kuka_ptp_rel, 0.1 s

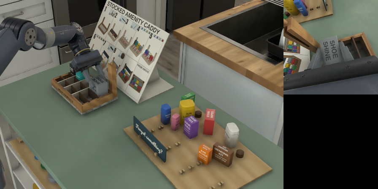R joints -28 82 28 -42 97 -56, 644 144 85, -1 -76 -65, -100 1 0, 45. Torso joints 575. Base. Camera -35 -974 963, 51 63 -59, 78 -62 0

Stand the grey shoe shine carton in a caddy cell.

GRIP(51.2)
